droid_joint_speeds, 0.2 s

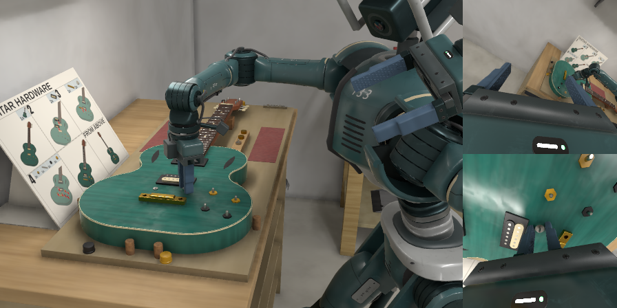R joints 90 23 -89 93 -90 90 -135, 467 -59 89, 0 0 -100, -42 91 0, 23. L joints 115 118 -25 138 128 -95 -134, 180 348 411, 89 -7 -46, 5 -97 24, 110. Torso joints 381. Base. Camera 357 994 616, 1 -92 -39, -100 -1 1

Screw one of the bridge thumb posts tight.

[-0.01, 0.00, 0.01, 0.00, -0.01, 0.01, -1.62, 0.80, 0.00, 0.00, 0.00, 0.00, 0.00, 0.00, 0.00, 0.00, 0.000, 0.000, 0.000, 0.00]
